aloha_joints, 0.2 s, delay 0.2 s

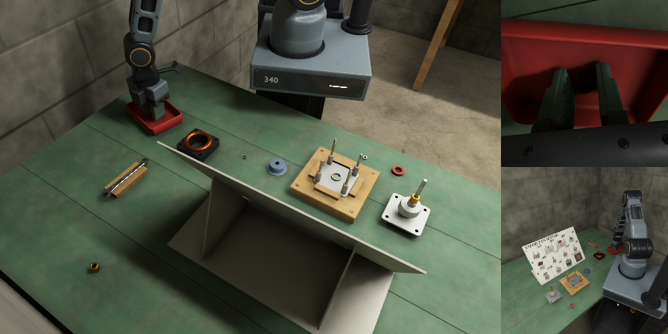R joints 64 48 112 0 20 -40, 235 -364 822, 0 0 -100, 41 91 0, 25. Torso joints 569. Base. Camera 967 16 1465, -66 -10 -74, -16 99 1
[1.122, 0.838, 1.960, -0.002, 0.341, -0.703, 0.26, 0.569, 0.000, 0.000, 0.000]

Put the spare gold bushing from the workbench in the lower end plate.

[1.072, 0.771, 1.961, -0.004, 0.408, -0.652, 0.74, 0.568, 0.000, 0.000, 0.000]
